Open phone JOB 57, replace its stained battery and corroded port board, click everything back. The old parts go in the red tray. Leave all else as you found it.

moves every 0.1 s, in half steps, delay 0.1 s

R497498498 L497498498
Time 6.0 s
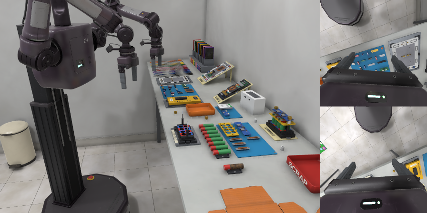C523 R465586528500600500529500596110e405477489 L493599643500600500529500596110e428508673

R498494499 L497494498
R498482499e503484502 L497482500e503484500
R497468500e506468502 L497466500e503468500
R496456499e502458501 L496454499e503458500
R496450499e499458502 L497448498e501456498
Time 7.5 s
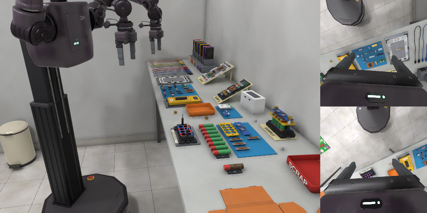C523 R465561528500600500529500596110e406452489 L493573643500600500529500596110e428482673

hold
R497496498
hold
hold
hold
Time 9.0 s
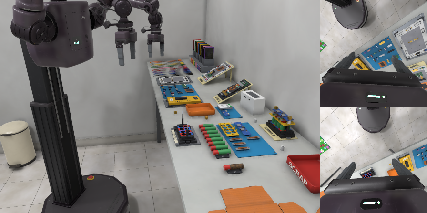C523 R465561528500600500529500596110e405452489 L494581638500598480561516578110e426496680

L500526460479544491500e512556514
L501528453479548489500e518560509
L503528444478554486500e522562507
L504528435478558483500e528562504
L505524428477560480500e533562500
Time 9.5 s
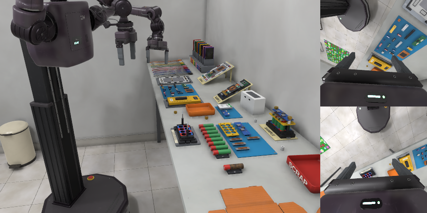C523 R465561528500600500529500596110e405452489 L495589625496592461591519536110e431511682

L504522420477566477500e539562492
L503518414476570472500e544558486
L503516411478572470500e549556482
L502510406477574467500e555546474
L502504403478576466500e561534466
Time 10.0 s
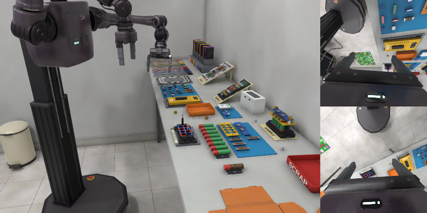C523 R465561528500600500529500596110e405452489 L497594601487584447595495469110e443526678

L498502405481578463500e565526462
L496498406480580460500e563518458
L494496412483580459500e564508453
L492494418484580458500e565502449
L493492424486580459500e563492445
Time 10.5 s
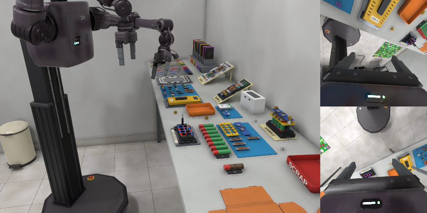C523 R465561528500600500529500596110e405452489 L496595577476581447539458418110e460530666

L492492431489580459500e559482442
L496492439490580457500e555472441
L496492449493578460500e551464441
L499492459496576462500e542458439
L503492467498574463500e536454440
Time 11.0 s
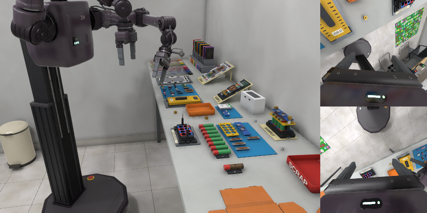C523 R465561528500600500529500596110e405452489 L496593561472588461457452423110e474521650

L508492473500572464500e531454440
L512490481503568467500e525454444
L516488489506564469500e519450449
L518486493506560472500e513448450
L520486497508554473500e508450453
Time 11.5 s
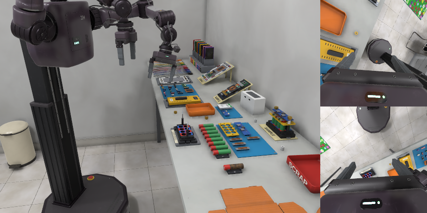C523 R465561528500600500529500596110e405452489 L500591557481596479409474467110e480508636

L522484501510550477500e504454458
L522484504510546480500e502458458
L522484507511540483500e500462464
L521484509509534485500e497466468
L518484506508530486500e496472472
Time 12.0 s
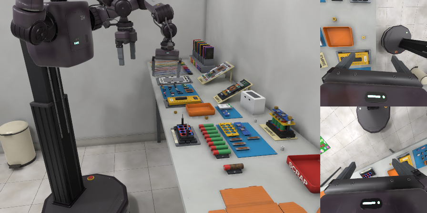C523 R465561528500600500529500596110e405452489 L507587558493600493400493506110e479496627

L515486507509524489500e498478473
L511488506507518490500e499482479
L508490503505512494500
L503494502502508497500
L502496501
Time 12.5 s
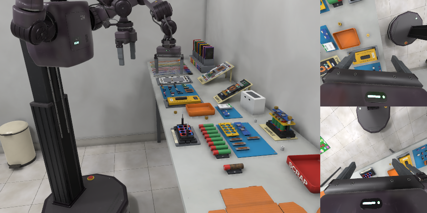C523 R465561528500600500529500596110e405452489 L510584559500600499402500522110e479492624

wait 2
L496498499
hold
L496498499
L494498498
L494498498
hold
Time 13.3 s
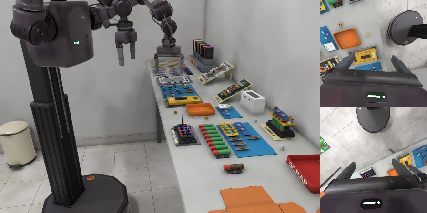C523 R465561528500600500529500596110e405452489 L510584559500600500403500522110e478492623

hold
hold
L497498500 B503498505
B507495514
B513491524
L500500497 B518487533
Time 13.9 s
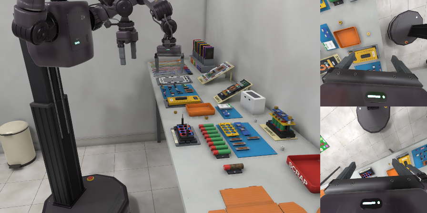C523 R468560529500600500525500597110e410452487 L512583562500600499402500518110e478492625

B523484542
B528482550
B532480557
B535477563
B538475569
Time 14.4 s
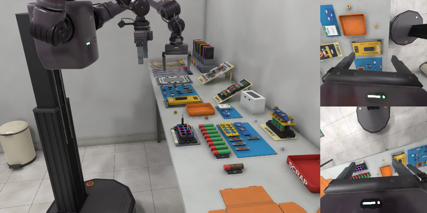C523 R486561533500600500506500600110e437452481 L522584575500600500400500499110e477492629

B541474574
B543474577
B544473579
B545472579
B544472579
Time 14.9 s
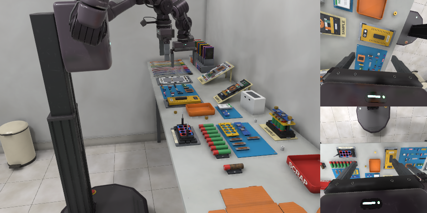C523 R507561545500600500479500598110e469452482 L531584594500600500404500472110e473492635

B543473578
B542474575
B540476571
B536477565
B532479559
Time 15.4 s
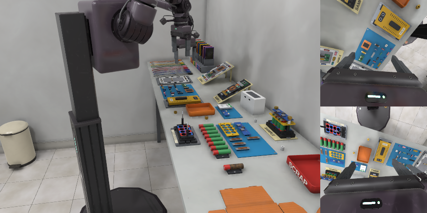C523 R527561565500600500450500587110e514452495 L535584620500600500417500444110e466492641

B529481553
B525484545
B519487536
B514490527
B509493518
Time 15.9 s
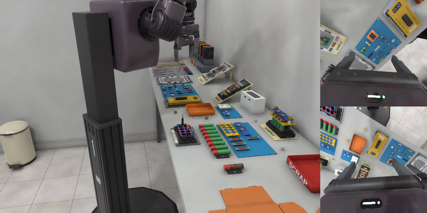C523 R535561578500600500437500578110e533452506 L533584633500600499427500432110e462491643

B504497508
hold
hold
hold
hold
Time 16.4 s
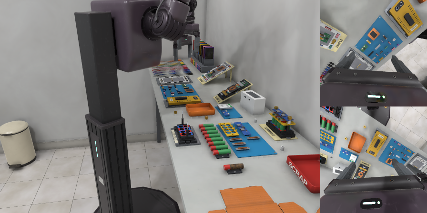C523 R534560579500600500436500577110e535452508 L532583634500600500428500431110e462491643

hold
hold
hold
hold
hold
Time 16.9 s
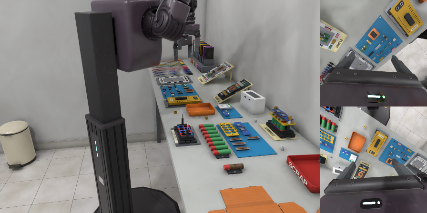C523 R535561579500600500436500577110e535452508 L533584634500600500428500431110e462492643

R498500496500504500472 L500498497500500500460
R499502494500510500500e520508503 L500500497500500500460
R499506489500524500500e541518499 L500500497500500500460
R498510483500538500500e558528497
R497516475500556500500e568536494
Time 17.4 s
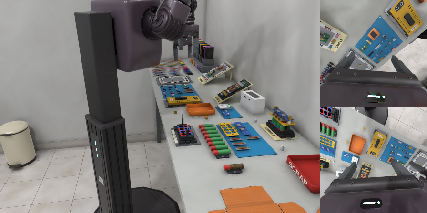C523 R534562577500600500451500587090e542455507 L533584634500600499428500431098e462492643

R495520471500572500500e558532494 L500498497500500500460
R494524468503584500500e542526492 L498498496500500500460
R493526467503590500500 L497498498500500500460
R492528468502594501500 L497498498500500500460
R494530472503596502500 L498498499500500500460
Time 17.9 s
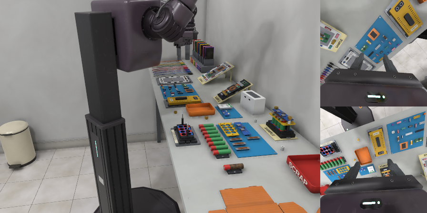C523 R533569569500600501527499596082e555463504 L533584634500600499428500431043e462492643

R494534475505594504500e532528494 L498498499500500500460
R493536477505594504500e528526496 L500500497500500500471
R491536478505594504500e530530500
R492536481505594506500e529532502 L498498499
R493538487505596506500
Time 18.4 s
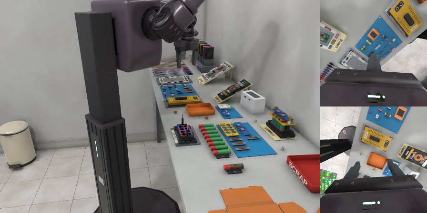C523 R532579564499600507592498539082e563471502 L533584634500600499428500431000e462492643

R493540490507596508500
R492540494507594510500
R491540498507594510500e524538511
R492540501507594513500e519538515
R491540505509594515500e522540514 L497498498
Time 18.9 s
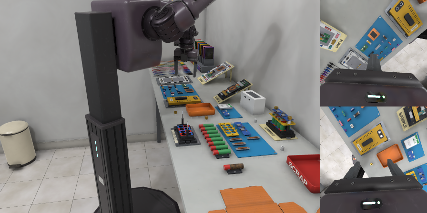C523 R530591563498599514587508452082e570481505 L533584634500600499428500431000e462492643

R493540510508594516500e523544513 L496500492500502500500
R493540512508594519500e521546511 L495506486500504500500
R495538516510592520500 L492512474500510500500
R494536518511592521500 L487522457500516500500
R493536520510592526500 L483536437498524499500
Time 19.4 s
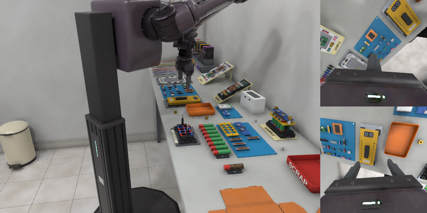C523 R528602567497597525516525404082e576494508 L531587629500600499423499436000e462493643

R493534522511590529500e516556502 L479546423496530499500
R495534524511590529500e514552501 L476562416491534498500
R493534525511590531500e515558494 L479574416488538496500
R494532528510588536500e514560485 L479584423485540493500
R494530528512584537500e512562481 L483588434482538494500
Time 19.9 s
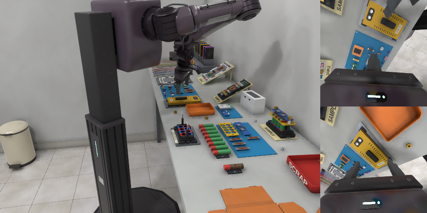C523 R527611574496593538432525431082e581510507 L526605607501599490406498466000e466501644

R495526526512578537500e511560479 L488586453480532493500
R496524522510570536500e508554476 L493576470483526492500
R497518520508554529500 L494556485486520495500
R496512515507540520500 L496536492489514494500
R497508508505524514500 L498520496
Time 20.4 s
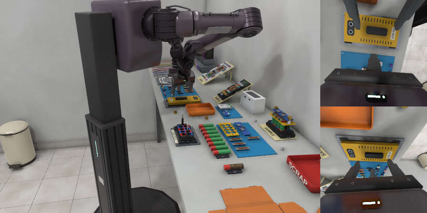C523 R526617580495587549401503484082e582523502 L524623599503597475401500488000e468513646

R496504502502512507500 L498508499498502499500
R497500500
hold
hold
hold
L498498499
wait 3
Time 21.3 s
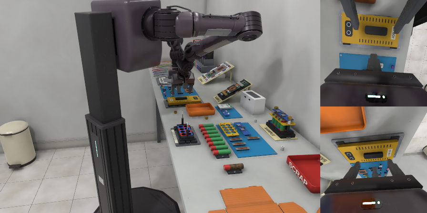C523 R526618581495587550401500489082e582525501 L524625599503597475401500489000e468514646

R498498499
R497498498 L499500502
hold
hold
R498498499
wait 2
R498502499 L498502496
R497508500 L498506493
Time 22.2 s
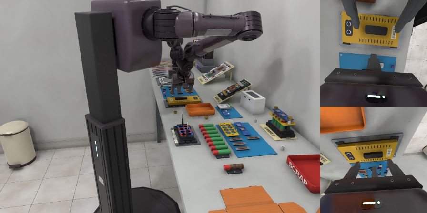C523 R526618581495587550401500489082e582525501 L524625599503597475401500489000e468514646

R497516500 L500512487
R500520500 L499516482
R501522498 L500518480
R498520499e498508506 L500518480498500499500
R498516499 L499514484
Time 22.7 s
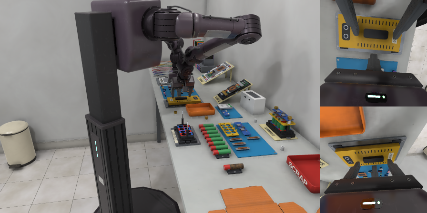C523 R526624581495587550401500489082e582528502 L525629595503597474401500489000e471517645

R498510499 L499508489
L497504490
L499502489497500500500
L500500487496500499500
L499500482494502498500
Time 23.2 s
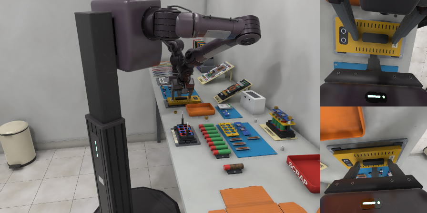C523 R526625581495587550401500489082e582529502 L525631593503596473401500489000e472519644

L499500472493502500500
R498498496502500501500 L498500463491500498500
R499498494 L500502457491502498500
L501502453490502500500
L501504450
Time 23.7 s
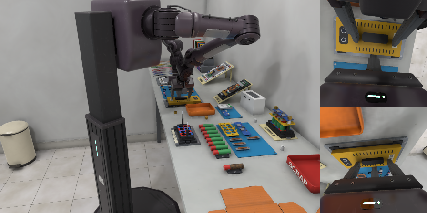C523 R525625582495587550401500489082e582529502 L524631593504596471401500488000e472519645

R500498493500500500500 L499504449488504499500
R500498493
hold
hold
hold
